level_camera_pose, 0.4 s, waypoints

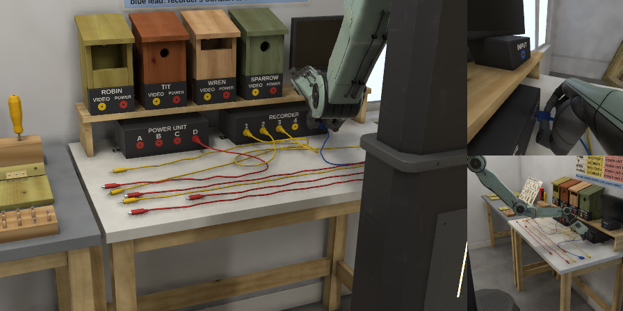R 284 598 1791, -16 86 48, 95 0 31, 6, tips 22 38 129, 24 73 131, 8 54 76, -14 51 68. Base. Camera 630, 1 36 93, 100 -1 0
R571649698484586548595500531006t500500500i500500500m500500500r500500500 B500500500

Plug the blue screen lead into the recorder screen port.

R570649700481584551594500535000t504520491i504481489
